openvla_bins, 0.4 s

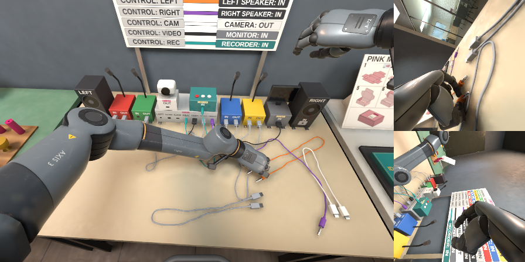R 268 -195 432, 2 -11 99, -93 -38 -3, 11, tips 16 27 123, 25 65 125, 6 44 74, -13 41 67. L 227 134 662, 46 28 84, -76 -38 53, 1, tips 16 -33 108, 25 -57 109, 6 -43 75, -13 -40 66. Base. Head 0 50. Camera 600, 0 -64 -77

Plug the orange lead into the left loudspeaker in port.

128 128 128 128 128 128 28 128 128 128 128 128 128 128 128 128 128 128 128 128 127 128 128 128 129 0 128 125 126 128 131 125 128 128 126 128 128 126 128 128 128 128 128
